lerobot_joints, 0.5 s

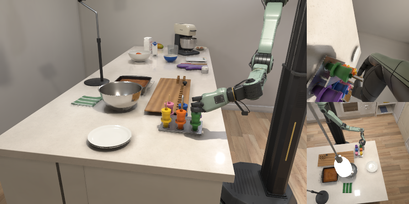R joints -72 30 60 -69 -78 9, 482 492 137, 65 -65 -41, 69 72 -5, 5, tips 22 39 129, 24 74 131, 8 52 89, -14 48 80. Torso joints 823. Base. Camera 496 1556 588, 16 -91 -38, -98 -17 0
{"j1.pos": -72.3, "j2.pos": 29.6, "j3.pos": 60.1, "j4.pos": -69.0, "j5.pos": -78.1, "j6.pos": 8.6, "grip.pos": 4, "thumb_x.pos": 22.1, "thumb_y.pos": 38.8, "thumb_z.pos": 128.9, "index_x.pos": 23.7, "index_y.pos": 73.6, "index_z.pos": 131.2, "middle_x.pos": 7.6, "middle_y.pos": 52.2, "middle_z.pos": 88.9, "ring_x.pos": -13.5, "ring_y.pos": 48.4, "ring_z.pos": 79.7, "t1.pos": 823.4, "forward.pos": 0.0, "left.pos": 0.0, "turn_left.pos": 0.0}

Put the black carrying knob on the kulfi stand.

{"j1.pos": -72.2, "j2.pos": 29.3, "j3.pos": 64.1, "j4.pos": -68.3, "j5.pos": -79.4, "j6.pos": 5.1, "grip.pos": 4, "thumb_x.pos": 22.4, "thumb_y.pos": 38.9, "thumb_z.pos": 128.9, "index_x.pos": 23.8, "index_y.pos": 72.6, "index_z.pos": 131.1, "middle_x.pos": 7.7, "middle_y.pos": 52.6, "middle_z.pos": 89.6, "ring_x.pos": -13.6, "ring_y.pos": 48.8, "ring_z.pos": 79.9, "t1.pos": 823.4, "forward.pos": 0.0, "left.pos": 0.0, "turn_left.pos": 0.0}
